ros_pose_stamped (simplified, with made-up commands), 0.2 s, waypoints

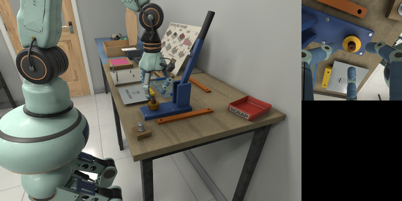R 312 -123 95, -1 1 -100, -98 20 1, 57, tips 0 -37 146, 32 18 147, -32 18 147. Base. Camera 117 -672 374, 28 83 -48, 94 -33 -3
pose: {position: {x: 0.3125, y: -0.1230, z: 0.0953}, orientation: {x: 0.634, y: -0.773, z: -0.005, w: 0.001}}
gripper: {position: 0.0568}
thumb: {thumb_x: 0.0000, thumb_y: -0.0366, thumb_z: 0.1464}
index: {index_x: 0.0315, index_y: 0.0180, index_z: 0.1467}
middle: {middle_x: -0.0315, middle_y: 0.0180, middle_z: 0.1467}
base: {forward: 0.0000, left: 0.0000, turn_left: 0.000}

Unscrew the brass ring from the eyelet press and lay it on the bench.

pose: {position: {x: 0.3127, y: -0.1252, z: 0.0663}, orientation: {x: 0.627, y: -0.779, z: -0.005, w: 0.001}}
gripper: {position: 0.0570}
thumb: {thumb_x: 0.0000, thumb_y: -0.0359, thumb_z: 0.1458}
index: {index_x: 0.0319, index_y: 0.0181, index_z: 0.1468}
middle: {middle_x: -0.0319, middle_y: 0.0181, middle_z: 0.1468}
